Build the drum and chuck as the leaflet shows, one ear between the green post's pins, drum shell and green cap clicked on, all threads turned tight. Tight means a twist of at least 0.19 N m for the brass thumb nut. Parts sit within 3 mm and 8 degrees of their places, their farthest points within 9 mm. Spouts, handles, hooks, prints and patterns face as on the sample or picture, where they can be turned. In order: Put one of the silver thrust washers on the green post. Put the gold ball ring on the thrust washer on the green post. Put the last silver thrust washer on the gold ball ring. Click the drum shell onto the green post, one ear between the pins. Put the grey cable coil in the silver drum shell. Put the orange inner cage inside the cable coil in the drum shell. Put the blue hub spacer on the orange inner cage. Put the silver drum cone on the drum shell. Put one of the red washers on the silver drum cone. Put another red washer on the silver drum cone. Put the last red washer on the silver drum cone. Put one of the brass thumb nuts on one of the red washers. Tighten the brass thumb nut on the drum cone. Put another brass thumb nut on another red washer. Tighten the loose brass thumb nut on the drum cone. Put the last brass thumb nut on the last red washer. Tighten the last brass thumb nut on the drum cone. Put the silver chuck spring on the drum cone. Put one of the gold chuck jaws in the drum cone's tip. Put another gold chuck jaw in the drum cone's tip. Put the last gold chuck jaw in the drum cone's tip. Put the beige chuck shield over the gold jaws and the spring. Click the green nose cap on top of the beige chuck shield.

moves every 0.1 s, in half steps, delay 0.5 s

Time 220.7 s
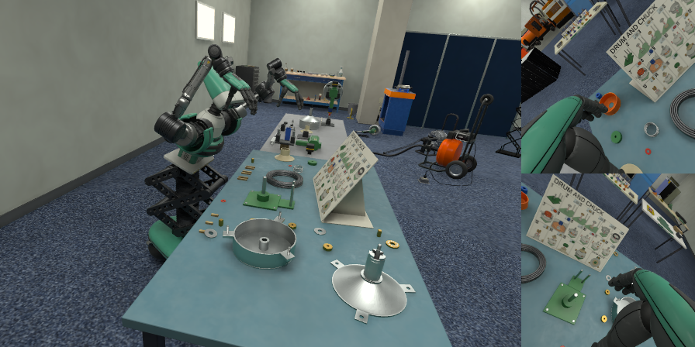C521 R485551551499600500595501470096t515488623i521606624m504606625r487607622l472604602e419573544 L544560655500600500405500530096t515512623i521394624m504394625r487393622l472396602e514554738

hold
Rm500498500
Ri498500500m500481499r500489501l500498501
Ri496500500m500456485r500458494l502476507
Ri495500500m502445462r502437467l506446496
Rm502458456r503449447l507439468
Ri498500500m502482468r502476456l505461455
Rr501496479l501489465
Rm500499494l500501483
Ri500499500m500500496r500501495
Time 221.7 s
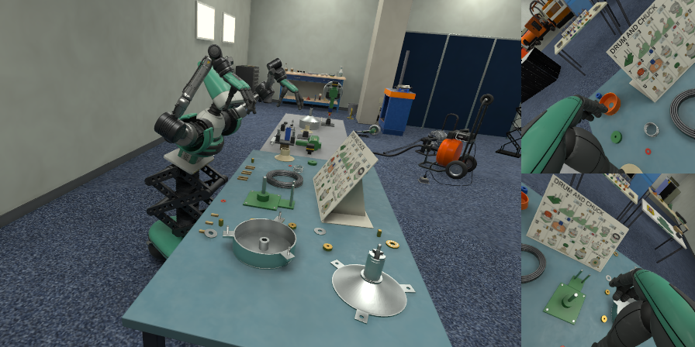C521 R485551551499600500595501470086t515488623i518605624m504573618r487578620l473590608e419573544 L544560655500600500405500530096t515512623i521394624m504394625r487393622l472396602e514554738

R502506494t500506501i500494501l501500497
R507514483t500511501i500489501
R512530465501506498500t500512501i499485498e504528491
R518544445502512497500t500511499i499486492e502544487
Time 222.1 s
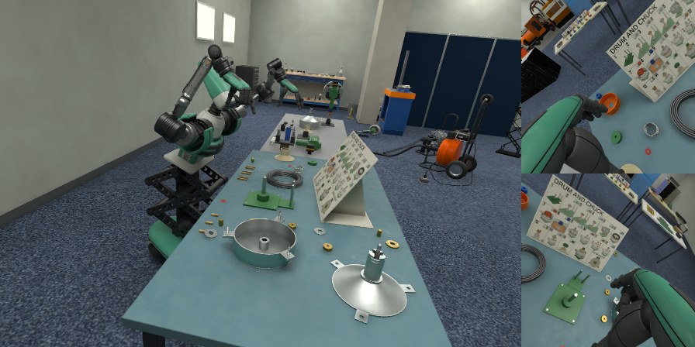C521 R485551551499600500595501470072t515488623i516605624m506544578r490539570l478539564e419573544 L544560655500600500405500530096t515512623i521394624m504394625r487393622l472396602e514554738

R522556431504518498500t500511494i500487485e491546489
R524560425505526496500t500513486i501493489
R526564421504530493500t500510484i500497492
R526564421504530493500t500508494i500496498m500500499l500500499 L499498502
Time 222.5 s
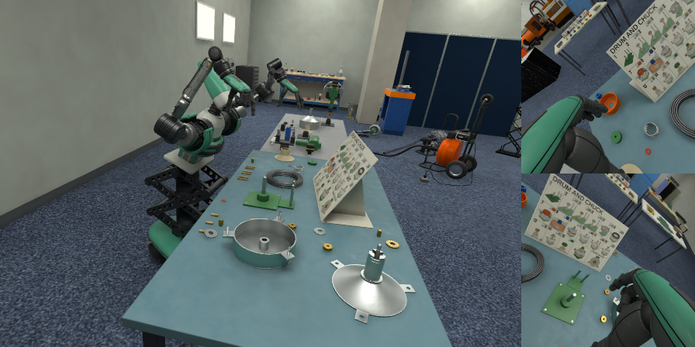C521 R486553548500600501595501469059t515496624i516596625m506544575r490540566l479539560e419574544 L544560655500600500405500530096t515512623i521394624m504394625r487393622l472396602e514554738

R524566422505532496500t500509502i502488494m500500497r500500498l500500498
R522566421505532496500t500500498i500499498m500499500r500499500l500500499
R516568422506530494500t500504496i500497498m500500499r500500499
R506570422506530494500t500496495i499506501m500500502r500500501l500500501
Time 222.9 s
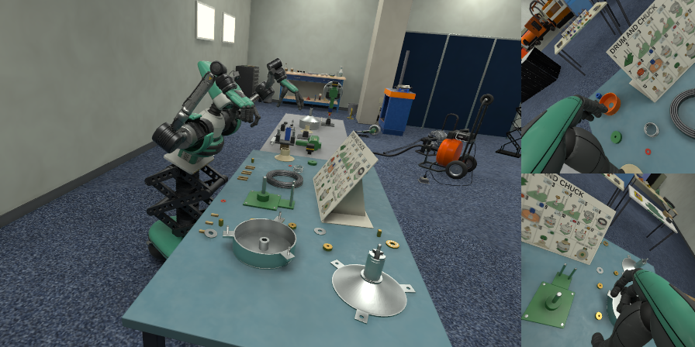C521 R491566533502600504589500455035t516512615i516580611m506544575r490540566l479539560e417583542 L544561655500600500405500530096t515512623i521394624m504394625r487393622l472396602e514554738

R495570425508530496500m500500501
R484572427508530496500
R472572431507532497500
R462572434507530497500i500501500
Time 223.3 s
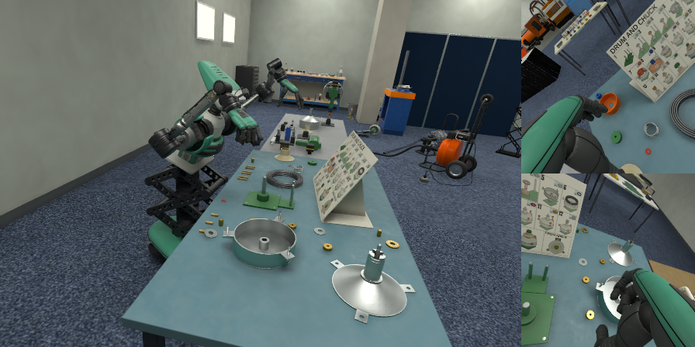C521 R495578519506600507578499438024t516519612i517572607m506544573r490540565l479539559e414588541 L544560655500600500405500530096t515512623i521394624m504394625r487393622l472396602e514554738

R455570438508530496500
R448570441509530497500
R444570443508530498500e470518509
R444568443508530498500e474518507
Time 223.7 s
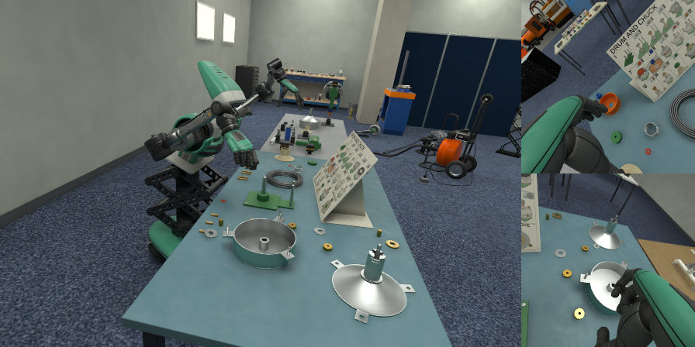C521 R494596500512599511560502420030t516516607i516578608m506543574r490540566l478539560e409593541 L544560655500600500405500530096t515512623i521394624m504394625r487393622l472396602e514554738

R447570445510528499500e478514507
R450570449508524498500e481510507
R456568458506518499500e482508505
R468562469503510499500e487508506
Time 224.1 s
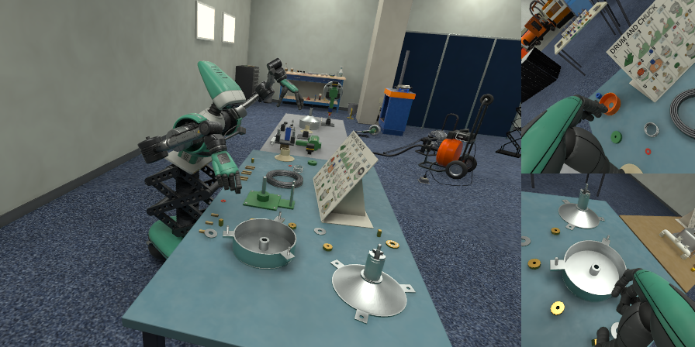C521 R485611487517597515541507409031t516515607i516579608m506543574r490540566l478539560e402597543 L544560655500600500405500530096t515512623i521394624m504394625r487393622l472396602e514554738

R481548482e491504503
R492534494e492504502
R498518499e497502501
Re498502499
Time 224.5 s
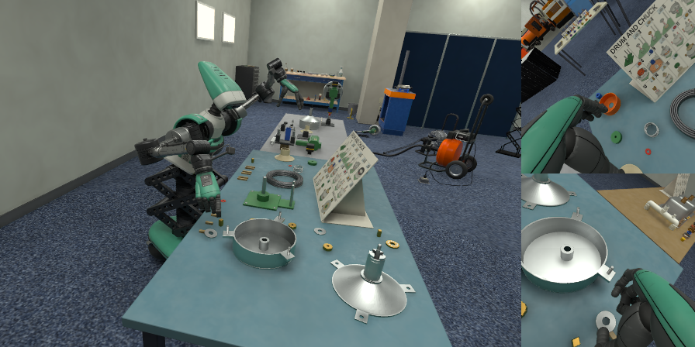C521 R474627476521596518523513403031t516515607i516579608m506543574r490540566l478539560e397600545 L544560655500600500405500530096t515512623i521394624m504394625r487393622l472396602e514554738

hold
hold
R499500502500502500500
R502506504499504502500
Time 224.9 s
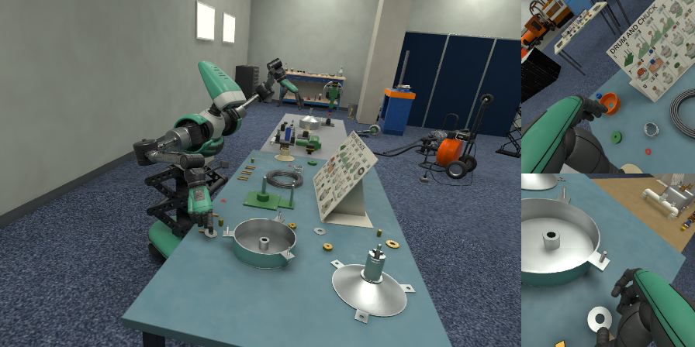C521 R470636473522596518520514403031t516515607i516579608m506543574r490540566l478539560e395601546 L544560655500600500405500530096t515512623i521394624m504394625r487393622l472396602e514554738

R506516509499506502500
R506528509499506502500
R503534507499506502500
R499530504
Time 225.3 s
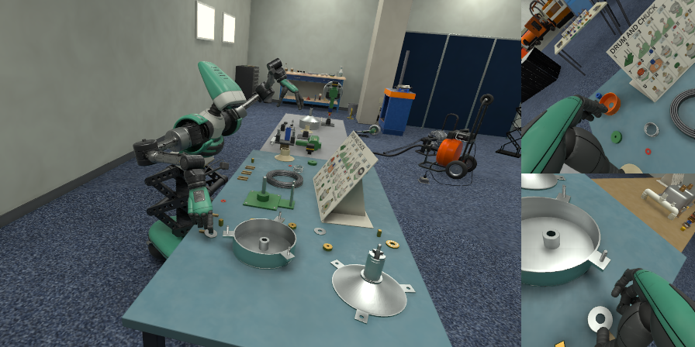C521 R470637473522596518520514403031t516515607i516579608m506543574r490540566l478539560e394601546 L544560655500600500405500530096t515512623i521394624m504394625r487393622l472396602e514554738

R499520502
hold
hold
hold
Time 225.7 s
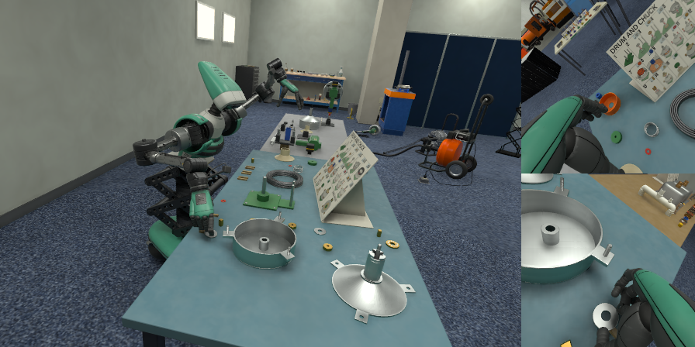C521 R471640474521596517516513402031t516515607i516579608m506543574r490540566l478539560e394601547 L544560655500600500405500530096t515512623i521394624m504394625r487393622l472396602e514554738

hold
R500500500
R500504500
R500510500
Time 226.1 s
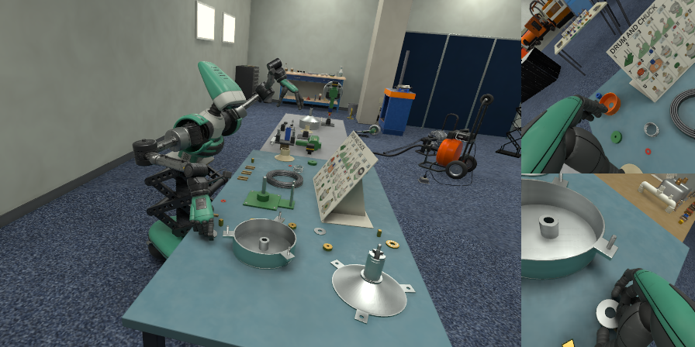C521 R471645475521596516515513402031t516515607i516579608m506543574r490540566l478539560e393602547 L544560655500600500405500530096t515512623i521394624m504394625r487393622l472396602e514554738

R500510500
R500508500
hold
R500500500
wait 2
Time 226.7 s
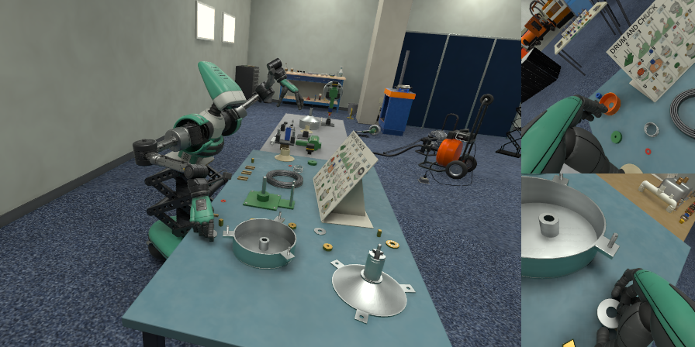C521 R471646474521596516515513402031t516515607i516579608m506543574r490540566l478539560e393602547 L544560655500600500405500530096t515512623i521394624m504394625r487393622l472396602e514554738

Ri500501501
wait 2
R499500502i500500501
R499500502501500498500t500504499i500495500
hold
R500502500501498498500t501504499i501495500
R500500500t501505500i501495500
Rt500501500i500498500
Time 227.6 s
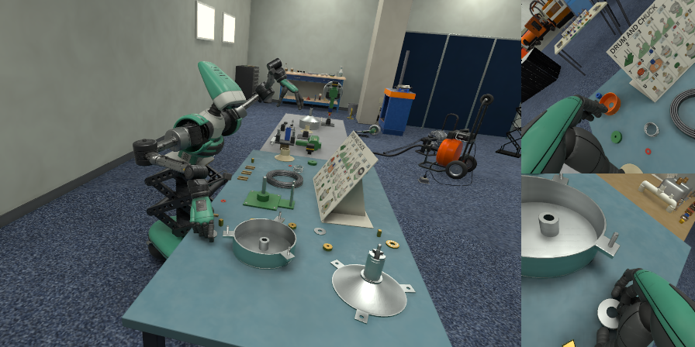C521 R471647474521596516515513402031t516515607i516578607m506543574r490540566l478539560e393602547 L544560655500600500405500530096t515512623i521394624m504394625r487393622l472396602e514554738

Rt500503499i500497499m500500498r500500498l501500498
Rm500500497r500500497
Rt500504499i500496499m500500497l500500497
Rt500504499i501496499m500500497r500500497
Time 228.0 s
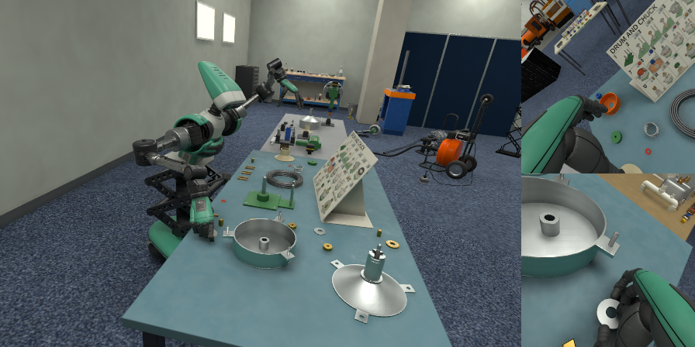C521 R471647475522596517515513402025t516519606i517574608m506543574r490540566l478539560e393602547 L544560655500600500405500530096t515512623i521394624m504394625r487393622l472396602e514554738

Ri501495499m500500497l500501498
Rt500506499i501494499m500500497r500501498l501501498
Ri501493498m500500497r500501498l501501498
Rt500507499i501492498m500500497r500501498l500501498
Rt500508498r500501498l500500498
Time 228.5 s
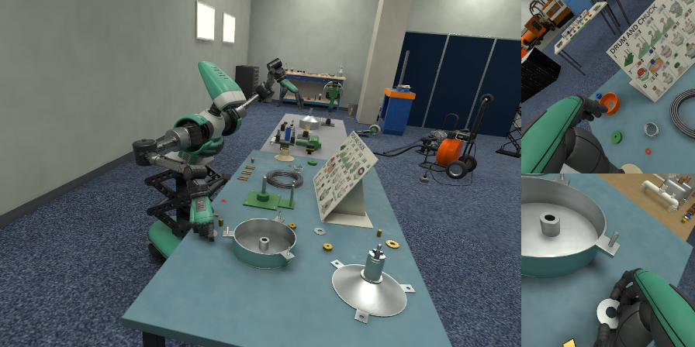C521 R471647475522596517516513402024t516520606i517573607m506543572r490540564l479539557e393602547 L544560655500600500405500530096t515512623i521394624m504394625r487393622l472396602e514554738

Rt501509497i501491497m500501498r500501498l500500498
R500500500
R500496500t501507498i501493498m501501498r500501498l500501498
R500490500t500504499i501495499m500501498
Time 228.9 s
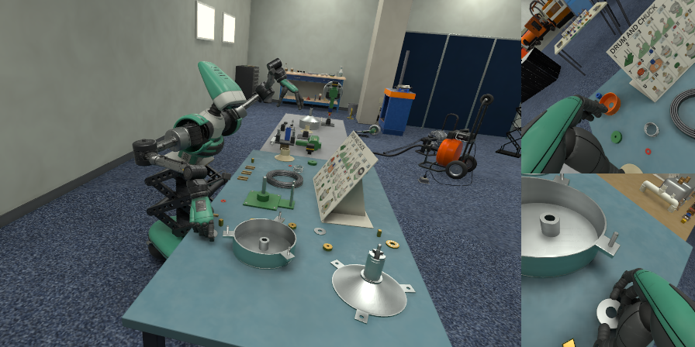C521 R471647475522596517515513402023t516520607i517573608m506543568r490541561l479540555e393602547 L544560655500600500405500530096t515512623i521394624m504394625r487393622l472396602e514554738

R500480500m500500499
R501468503
R501440503501496498500l500500501
R503414507501490498500
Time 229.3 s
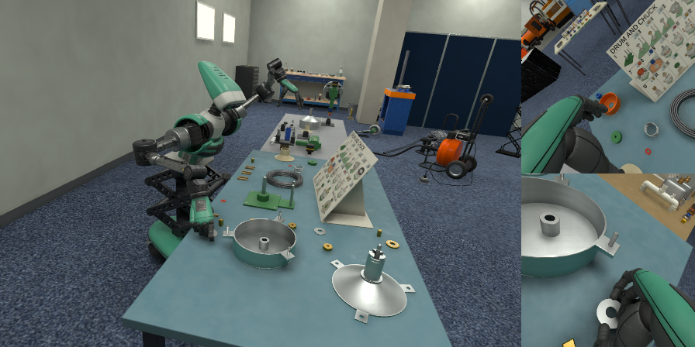C521 R471647475522596517516513402024t517520607i517573608m506544565r490542558l479541553e393602547 L544560655500600500405500530096t515512623i521394624m504394625r487393622l472396602e514554738

R511402519502480497500
R522404536504470493500t500505499i501494498
R537420556504466493500t500506498i501493497r499501499l501500499
R547438573503466492500t500507498i501492497m500500499
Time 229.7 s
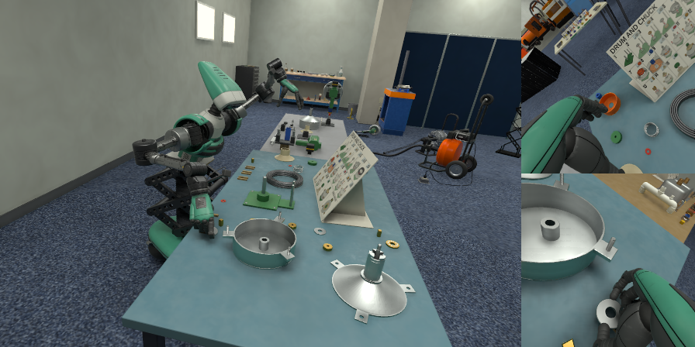C521 R471643475522596517515514402024t517520607i517573608m506545564r490542557l478542551e393601547 L544560655500600500405500530096t515512623i521394624m504394625r487393622l472396602e514554738

R553460586503466492500t500508498i501491497l500500499
R557476591504466491500t500509498e498506499
R559488592502468489500i502490496e501506498
R559492592501468491500e501504498
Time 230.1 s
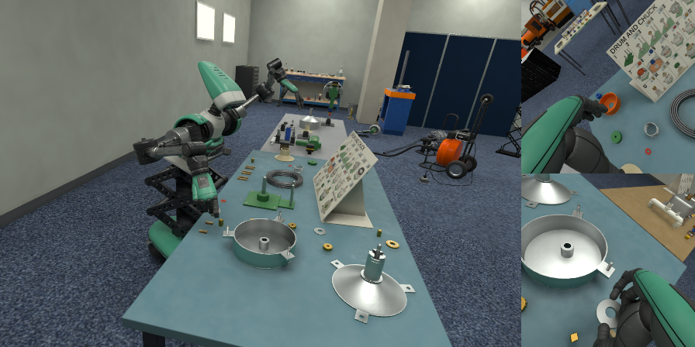C521 R474623479522595521530514406024t517520607i517573608m506545564r490542557l478542552e395600546 L544560655500600500405500530096t515512623i521394624m504394625r487393622l472396602e514554738

R559492595501466491500e507502497
R559492595502466489500
R559492595501466488500
R559492595499468490500
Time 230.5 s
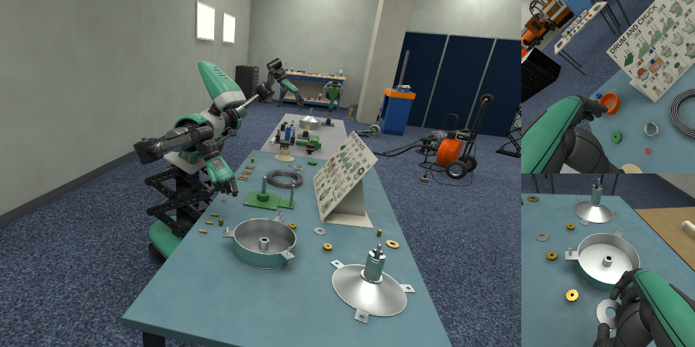C521 R485614497521593529553513416024t517520607i517573608m506545563r490543556l478542551e396599545 L544560655500600500405500530096t515512623i521394624m504394625r487393622l472396602e514554738

R557496594499468490500
R557498591499470490500
R550502579500480493500
R540508563501490496500
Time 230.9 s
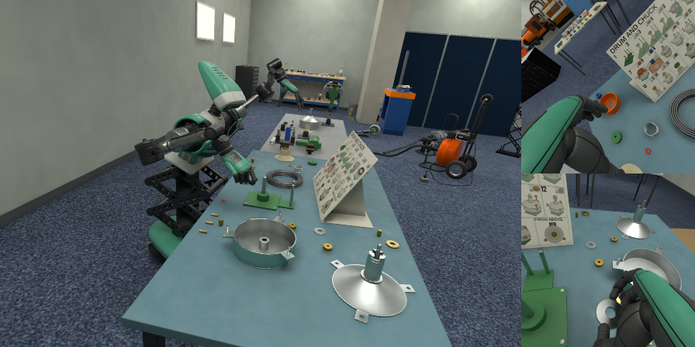C521 R497612517520592534573509432024t517520607i517572608m506545563r490543556l478542551e398600545 L544561655500600500405500530096t515512623i521394624m504394625r487393622l472396602e514554738

R524514540501496496500
R509520518t500507498i500493497r500500499
R502514504500500500500t500504498i500495498
Rr500499500
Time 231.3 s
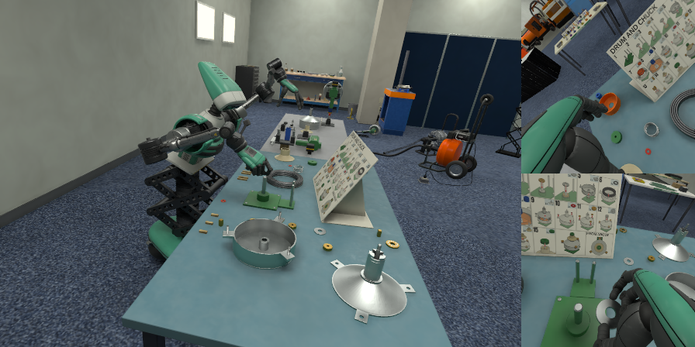C521 R510611537518591537587503451024t517520607i517572608m506545563r490543556l478542551e402598543 L544560655500600500405500530096t515512623i521394624m504394625r487393622l472396602e514554738

Rm500500501r500500501l501500501
R499498502r500500501
hold
R498504499496500495500
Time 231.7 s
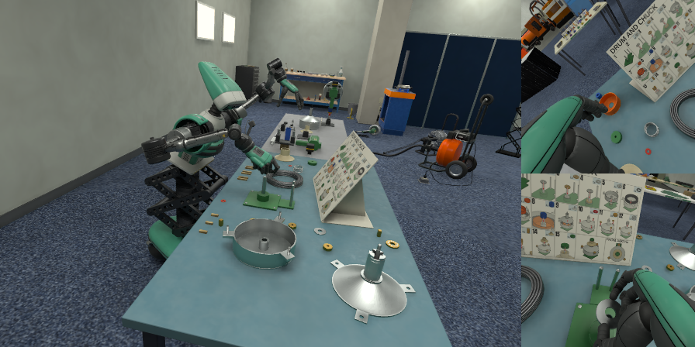C521 R516614547518591538589501455024t517520607i517572608m506545563r490543556l478542551e404597542 L544560655500600500405500530096t515512623i521394624m504394625r487393622l472396602e514554738

R497512498491500492500
R497518498492500494500
R497520501495500497500
R500518500
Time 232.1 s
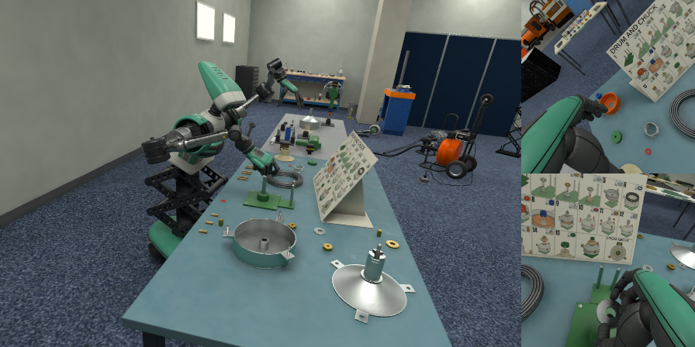C521 R516615547518591538589501455024t517520607i517573608m506545564r490543557l478542552e405597542 L544560655500600500405500530096t515512623i521394624m504394625r487393622l472396602e514554738

R500514500
hold
hold
R499498502
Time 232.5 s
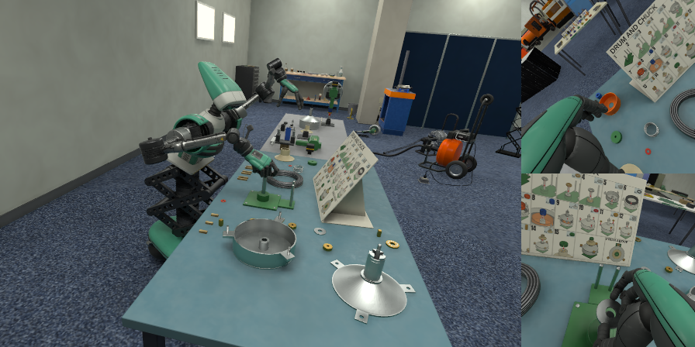C521 R516618546522592534589495456024t517520606i517573608m506545564r490543557l478542552e402598543 L544560655500600500405500530096t515512623i521394624m504394625r487393622l472396602e514554738

hold
R500502500
R500512500
R500526500
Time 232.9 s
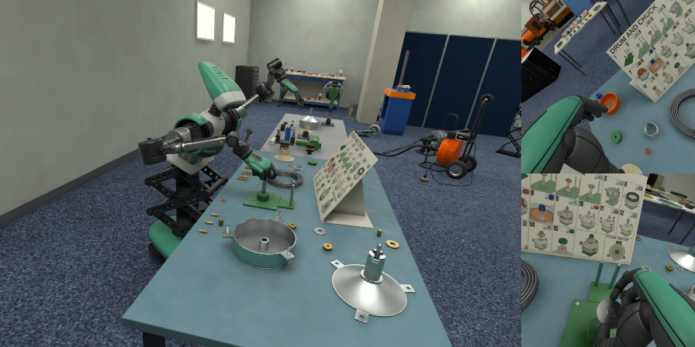C521 R516620546522592534589495455024t517520606i517573608m506545564r490543557l478542552e401599544 L544560655500600500405500530096t515512623i521394624m504394625r487393622l472396602e514554738

R500540500
R498548499
R497552501t499504499e493510503
R499550502t499503500i501496499
R500540500t500501500i500499500
R500524500t501499500i500501500
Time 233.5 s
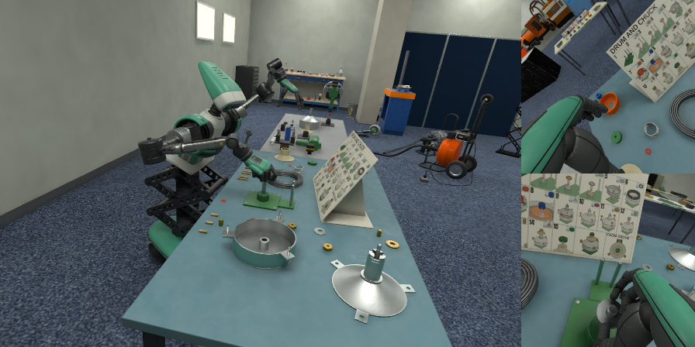C521 R516623546522592534589495455024t517520606i517573608m506545564r490543557l478542552e400599544 L544560655500600500405500530096t515512623i521394624m504394625r487393622l472396602e514554738

R497512501t501498500i500502500
Rt499498500i500502500
Rt499497500i500503500
Rt498495501i499504500
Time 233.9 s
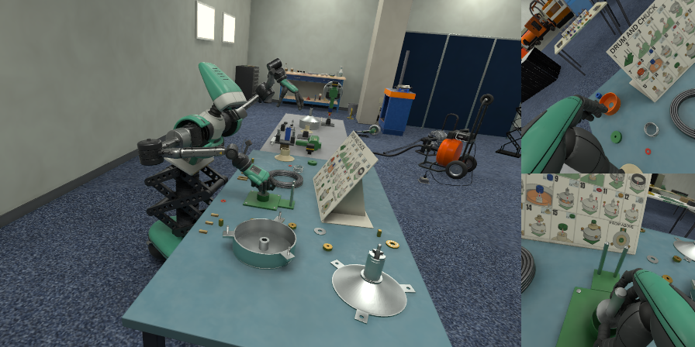C521 R516634546522592534589495455024t516520607i517573608m506545564r490543557l478542552e399600544 L544561655500600500405500530096t515512623i521394624m504394625r487393622l472396602e514555738

Rt498494502
hold
Rt499496501
Rt501500499m500499505r500498503l501498503
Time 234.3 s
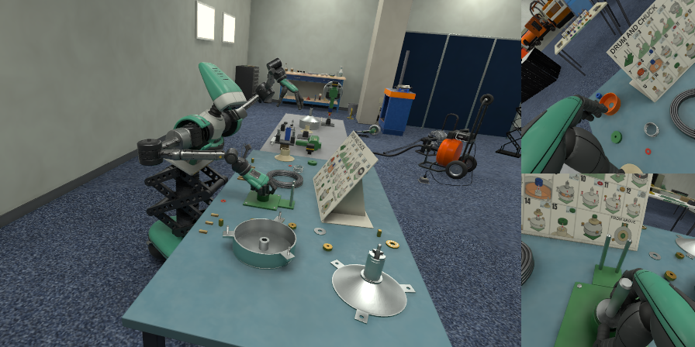C521 R515637546522591534589495455026t517519606i517575608m506545564r490543557l478542552e398600545 L544560655500600500405500530096t515512623i521394624m504394625r487393622l472396602e514555738

Rt501502499m500499507r500499503l500499503
Rm500499507r500497504l500498506
Rm500500505r500499506
hold
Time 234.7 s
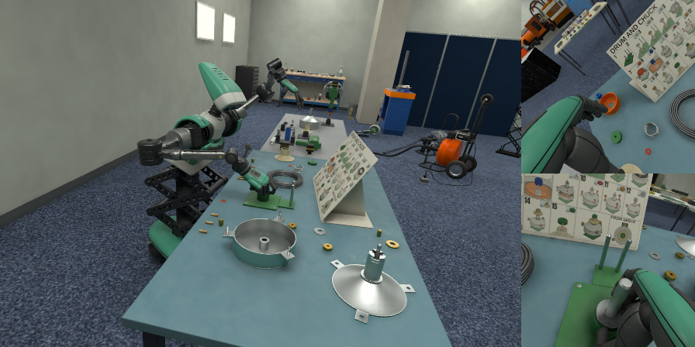C521 R515638546522592534589495455033t515514608i516578608m506545564r490543557l478542552e398600545 L544560655500600500405500530096t515512623i521394624m504394625r487393622l472396602e514555738

R502496501m500500503r500500502 L501500503
R502476501r500500501 L497502515
R502452501 L494504534498502499500
R501432503m500501501 L491504564497506498500
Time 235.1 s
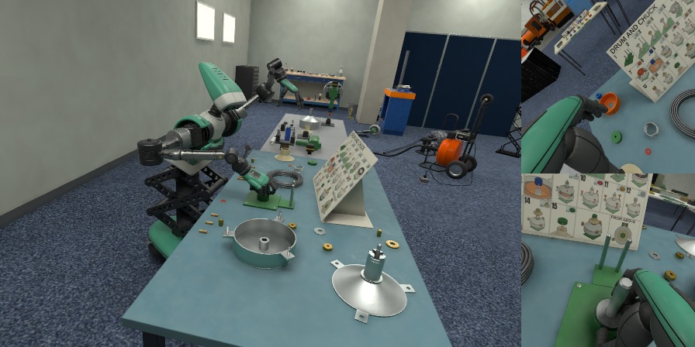C521 R515638546522591534589495455031t516515607i516578608m506543570r490541560l478540555e398600545 L544560655500600500405500530096t515512623i521394624m504394625r487393622l472396602e514555738

R499418504m500501500 L490508587492508497500
R499406504 L487510602491510496500
R501406503m500500499 L485512608492512494500e463556603
R500438500l501500501 L484512610492514494500
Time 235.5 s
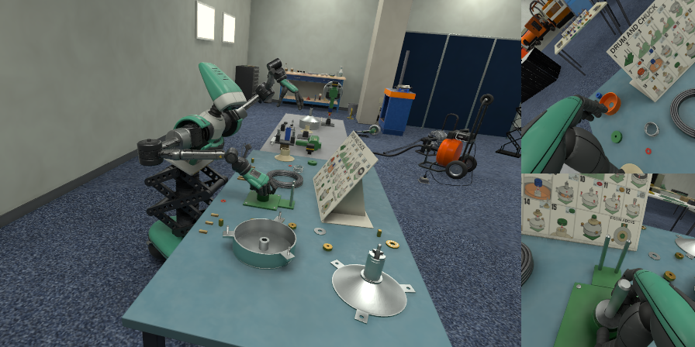C521 R516636546523591534589495455031t516515607i516578608m506543574r490540565l478539558e398600545 L544561656500600500405500531096t515512623i521394624m504394625r487393622l472396602e514555739

Rr500500501 L484512610492514494500
L486512606492514494500
L487510602493512496500
R499500502 L488508590495508497500
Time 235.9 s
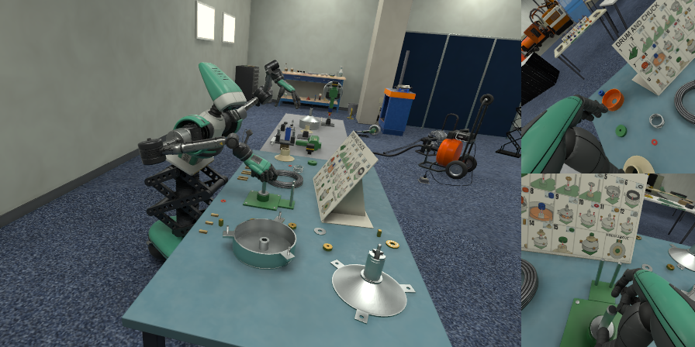C521 R516619546522592533589494455031t516515607i516578608m506544574r490540565l478539558e401599544 L542562673503600495407505536096t515512623i521394624m504394625r487393622l472396602e511564755

L489508574497504498500
L494504552
L496502531
L498502513
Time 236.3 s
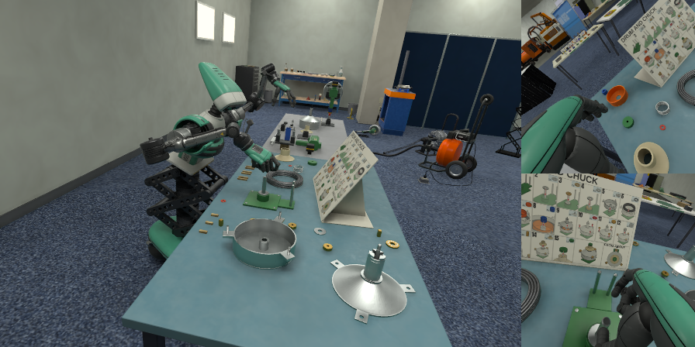C521 R516611546522592533589495455031t516515607i516578608m506544574r490540566l479539559e403598543 L540565693506599488411511543096t515512623i521394624m504394625r487393622l472396602e500578775

L499500504
hold
hold
hold
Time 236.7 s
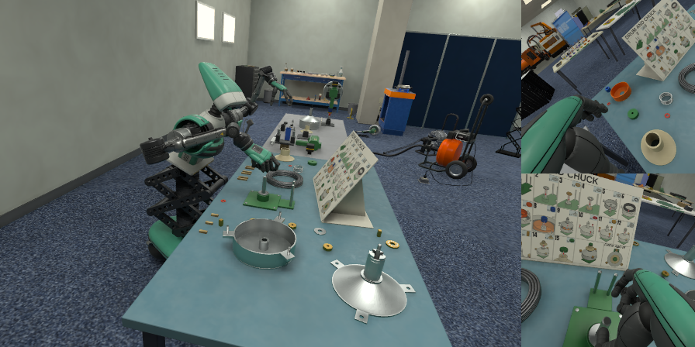C521 R515611547522592533589495455031t516515607i516578608m506544574r490540566l479539559e403598543 L537567711509598484413516548096t515512623i521394624m504394625r487393622l472396602e490588783

B500495503
B501487508
L498498496500502500500 B502478515
B504469520
B505461525
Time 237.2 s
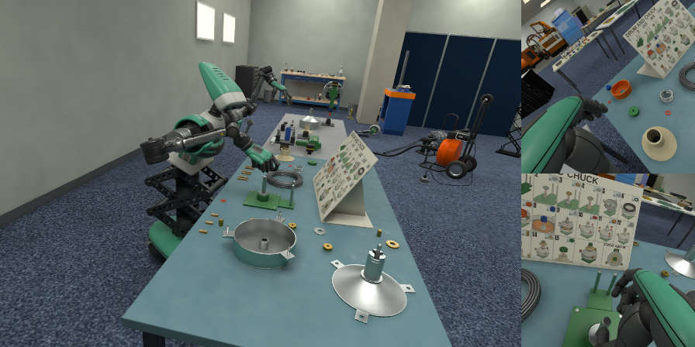C521 R516611546522592533589495455031t516515607i516578608m506544574r490540566l479539559e403598543 L537567714508598484413515548096t515512623i521394624m504394625r487393622l472396602e490588784

B505454530
B506447535
B507441539
B508437541
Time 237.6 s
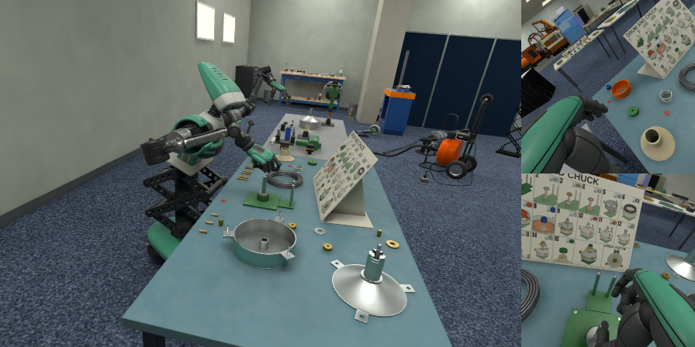C521 R517611544521592534590494457031t516515607i516578608m506544574r490540566l479539559e405598538 L535567713509598484413515546096t515512623i521394624m504394625r487393622l472396602e486588781

L502500497 B508434543
B509432545
B509431546
B509432545
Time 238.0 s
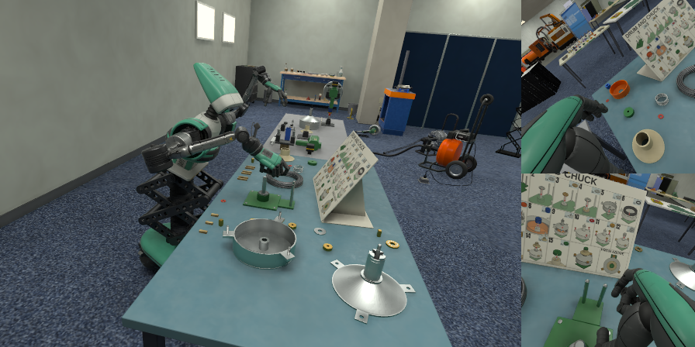C521 R525611535518592535594495466031t516515607i516578608m506544574r490540566l479539559e414598518 L528567704510598485409515539096t515512623i521394624m504394625r487393622l472396602e473588767

B508434544
B508436542
B507440539
B507445536
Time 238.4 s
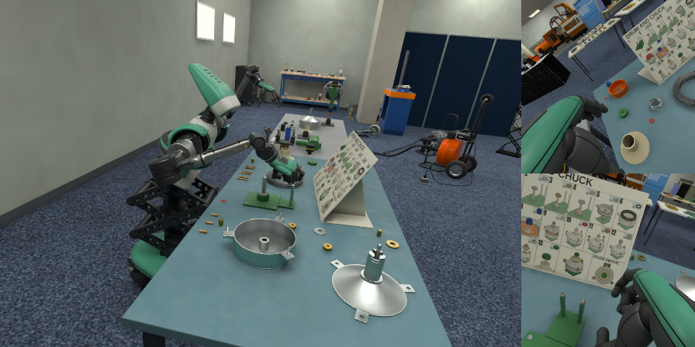C521 R537611522514592538597495478031t516515607i516578608m506544574r490540566l479539559e429598491 L519567690512598486405515527096t515512623i521394624m504394625r487393622l472396602e456588746

B506452532
B505459527
B503467522
B502475517
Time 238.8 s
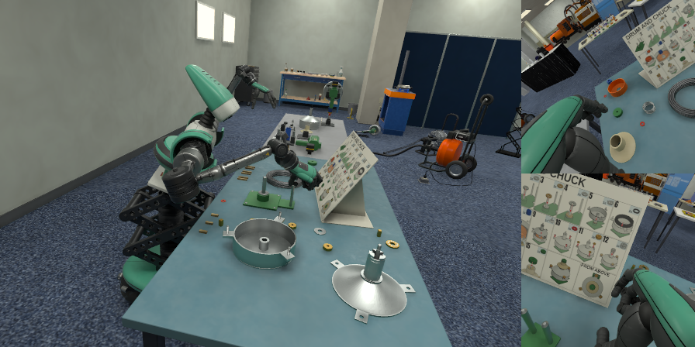C521 R550612512509592539599495490031t516515607i516578608m506544574r490540566l479539559e449598466 L512567676513598488402515515096t515512623i521394624m504394625r487393622l472396602e441588722

B501484511
hold
hold
hold
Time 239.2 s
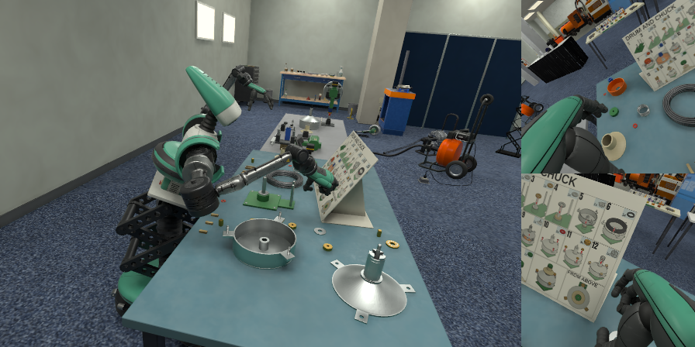C521 R564612503505592540600495501031t516515607i516578608m506544574r490540566l479539559e466598449 L507567662514598490401515504096t515512623i521394624m504394625r487393622l472396602e433588703

hold
hold
R499504483t500498502i500501502
R503508466500502500500
